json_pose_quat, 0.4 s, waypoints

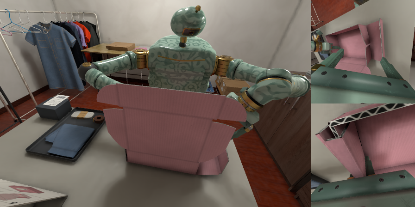R 541 -163 770, 37 0 -93, 0 100 1, 13. L 538 163 927, -10 -45 -89, 42 79 -45, 110. Base. Camera 967 -8 1266, -83 -13 -54, -17 98 4
{"right": {"position": [0.541, -0.163, 0.770], "rotation": [0.187, 0.003, 0.982, 0.003], "gripper": 0.013}, "left": {"position": [0.538, 0.163, 0.927], "rotation": [0.002, 0.219, 0.947, -0.236], "gripper": 0.110}, "base": [0.000, 0.000, 0.000]}

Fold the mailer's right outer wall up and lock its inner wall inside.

{"right": {"position": [0.542, -0.163, 0.767], "rotation": [0.192, 0.004, 0.981, 0.003], "gripper": 0.009}, "left": {"position": [0.538, 0.196, 0.916], "rotation": [0.002, 0.026, 0.953, -0.302]}}
